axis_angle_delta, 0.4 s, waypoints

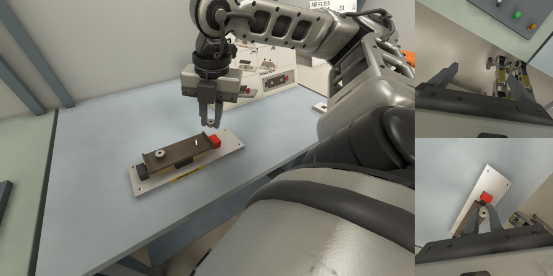R 309 -271 102, 0 0 -100, -86 -51 0, 21. L 271 330 155, 1 1 -100, 0 -100 -1, 110. Base. Head -44 45. Camera 99 -56 345, 51 -49 -71, -69 -72 0

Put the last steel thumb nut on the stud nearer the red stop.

right position: 1.0 4.2 0.0; rotation: 0.02 0.00 1.00 16.4; gripper: 0.0
left position: 0.0 0.0 0.0; rotation: -0.96 0.26 0.05 0.1
base: 0.0 0.0 0.0
head: 0.1 -0.1
